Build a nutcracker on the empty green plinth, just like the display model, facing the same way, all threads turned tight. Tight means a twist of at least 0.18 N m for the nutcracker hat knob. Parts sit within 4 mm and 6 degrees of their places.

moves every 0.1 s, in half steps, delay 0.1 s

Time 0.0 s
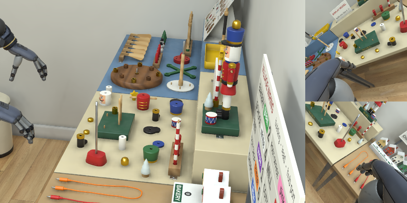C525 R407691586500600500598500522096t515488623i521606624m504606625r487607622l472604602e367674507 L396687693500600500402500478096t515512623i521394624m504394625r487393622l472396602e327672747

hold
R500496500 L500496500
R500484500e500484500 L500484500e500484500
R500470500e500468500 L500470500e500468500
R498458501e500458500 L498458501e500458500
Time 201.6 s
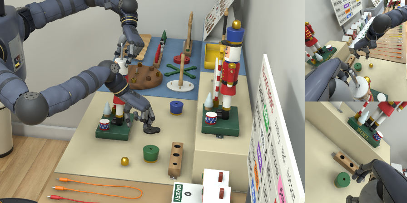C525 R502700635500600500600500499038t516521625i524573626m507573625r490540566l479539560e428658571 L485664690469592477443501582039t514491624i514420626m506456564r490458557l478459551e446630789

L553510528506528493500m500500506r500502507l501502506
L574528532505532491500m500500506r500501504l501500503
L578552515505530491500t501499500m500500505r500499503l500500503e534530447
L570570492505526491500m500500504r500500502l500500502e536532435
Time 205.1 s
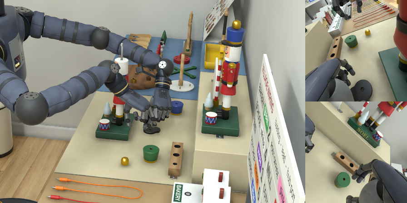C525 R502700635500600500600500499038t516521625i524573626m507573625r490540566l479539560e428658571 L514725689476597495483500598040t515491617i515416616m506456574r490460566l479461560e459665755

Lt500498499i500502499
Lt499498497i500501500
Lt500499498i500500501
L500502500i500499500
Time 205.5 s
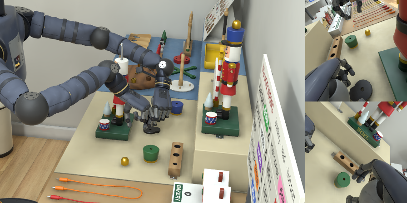C525 R502700635500600500600500499038t516521625i524573626m507573625r490540566l479539560e428658571 L514725689476597495483500598037t514489614i515417615m506456574r490460566l479461560e459665755

L498520501
L497540499502502499500
L499546498
L499538498500502500500t501497496i501504494
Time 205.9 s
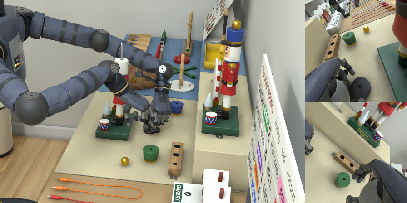C525 R502700635500600500600500499038t516521625i524573626m507573625r490540566l479539560e428658571 L514732689476597496483500599038t515490614i515417615m506456574r490460566l479461560e458668753

L500524500t501495493i501505493
L500510500i501504494
Lt500496496i500504498
L501504502t500500501i500502499
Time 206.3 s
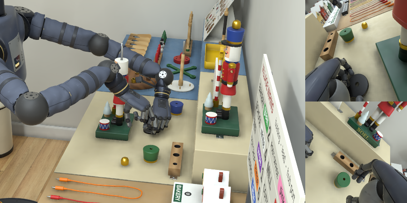C525 R502700635500600500600500499038t516521625i524573626m507573625r490540566l479539560e428658571 L514736689476597496484500599030t516484607i516422608m506456574r490460566l479461560e458670751

Lt499498501i500504499m500500499r500499499l500499499
Lt499497501m500500497r500500497l501500497
Lt500496499i501504499l501500497
Lm500500497r500500497l501500497
Lm500500497r500500497
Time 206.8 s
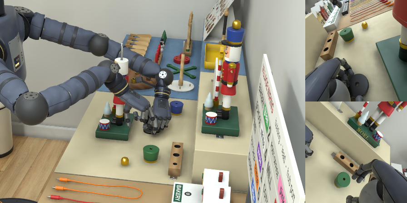C525 R502700635500600500600500499038t516521625i524573626m507573625r490540566l479539560e428658571 L514736689476597496484500599030t516485608i516423607m506456571r490460563l479461557e458671751

Lm500500497r500499498l500499498
Lr500499498
hold
hold
L498494501
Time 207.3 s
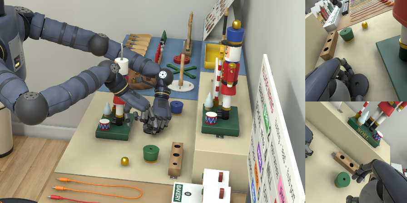C525 R502700635500600500600500499038t516521625i524573626m507573625r490540566l479539560e428658571 L514736689476597496484500599030t516485608i516423607m506456568r490459560l479460555e458671751

L498484501
L500476500500498500500
L500468500500494500500t500495499i500505499m500500499r500499499l500499499
L500448500500486500500m500500498r500499498l500499498e502464540
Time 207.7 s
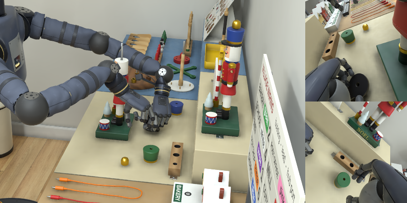C525 R502700635500600500600500499038t516521625i524573626m507573625r490540566l479539560e428658571 L514731689476597496482500598030t516484608i516423607m506456568r490459560l479460554e458668754

L498426501500478500500t501494499i501506499m500500497e502450556
L495408504500470500500t501493499r500499498l500499498e496442567
L493398505500464500500m500499498r500499498e491436567
L492394508498462501500m500499498e489426561
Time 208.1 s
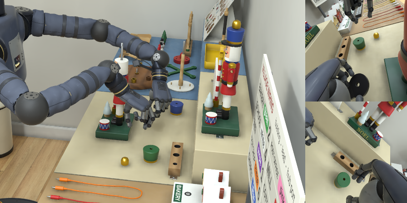C525 R502700635500600500600500499038t516521625i524573626m507573625r490540566l479539560e428658571 L514712690478597491461499592030t516484608i516423608m506456565r490458558l478458552e457655768

L489400509498462501500
L487406510500462500500
L486410508500462500500
L483416511498462501500e475426534
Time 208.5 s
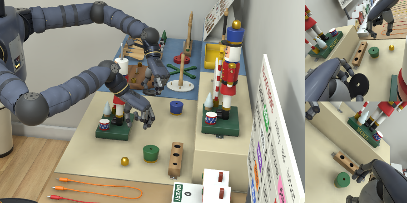C525 R502700635500600500600500499038t516521625i524573626m507573625r490540566l479539560e428658571 L511691692482597485436500577030t516484608i516423608m506455563r490457557l478458552e453639778

L481420512499462503500e474424526
L480426515501462502500r499499499l500500499
L478432516500462500500
L477436516500462500500
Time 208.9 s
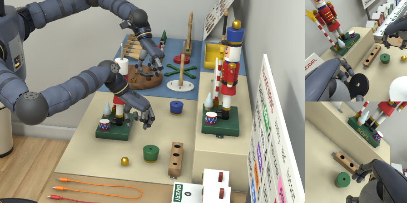C525 R502700635500600500600500499038t516521625i524573626m507573625r490540566l479539560e428658571 L507674694487597480417501555030t516484608i516423608m506455563r490457556l478458551e447624784

L475442517501462502500
L475446517501462502500
L475450517500462500500e467444505
L475454513500462500500
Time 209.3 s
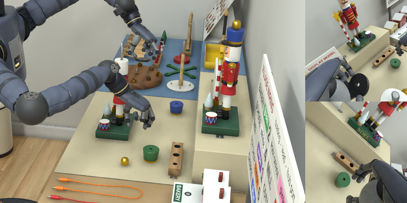C525 R502700635500600500600500499038t516521625i524573626m507573625r490540566l479539560e428658571 L502662698494597477404501529030t516484608i516423608m506455563r490457556l478458551e440612786

L476458510501462502500
L477464507501462502500
L478466505500462500500
L479468502500462500500
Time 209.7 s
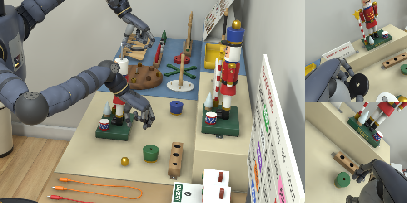C525 R502700635500600500600500499038t516521625i524573626m507573625r490540566l479539560e428658571 L497654700500597475400500500030t516484608i516423608m506455563r490457556l478458551e435603784

L480470500501462502500e483458470
L482472499503462501500
L483474496502462499500
L484478494500464500500
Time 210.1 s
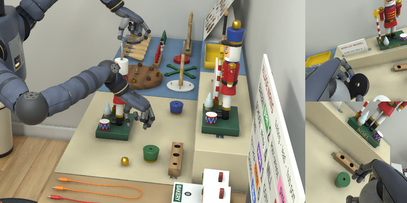C525 R502700635500600500600500499038t516521625i524573626m507573625r490540566l479539560e428658571 L493647700508597477404500471030t516484608i516423608m506455563r490457556l478458551e431594778

L484482494500464500500
L486482493500462500500
L485484491501462502500e491468447
L486486487501462502500
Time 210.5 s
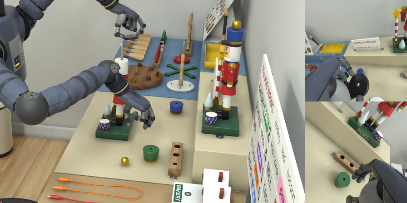C525 R502700635500600500600500499038t516521625i524573626m507573625r490540566l479539560e428658571 L490644699513597480417500445030t516484608i516423608m506455563r490457556l478458551e430588768

L487488486500462500500
L488490488500462500500
L488490488500462500500
L487492486500462500500
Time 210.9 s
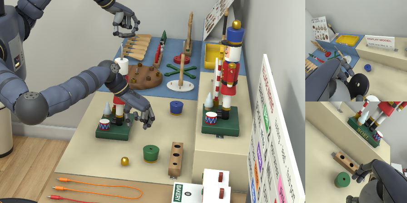C525 R502700635500600500600500499038t516521625i524573626m507573625r490540566l479539560e428658571 L488641696519597484437500423030t516484608i516423608m506455563r490457556l478458551e429584756

L489492485500464500500
L489494485503464501500
L488498488501462502500e496496443
L490502487500462500500e497498447
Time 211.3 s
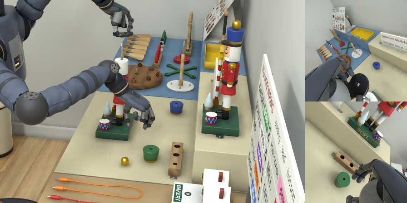C525 R502700635500600500600500499038t516521625i524573626m507573625r490540566l479539560e428658571 L485640693522597491461500408030t516484608i516423608m506455563r490457556l478458551e429583745

L489504485500464500500
L491518489500466500500
L494526492500472500500e518518471
L496520495500484500500e516516487
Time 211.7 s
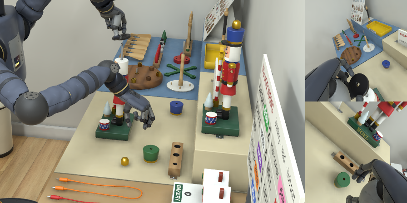C525 R502700635500600500600500499038t516521625i524573626m507573625r490540566l479539560e428658571 L483643690524597497486500401030t516484608i516423608m506455563r490457556l478458551e431585736

hold
hold
hold
L500500500500500506500
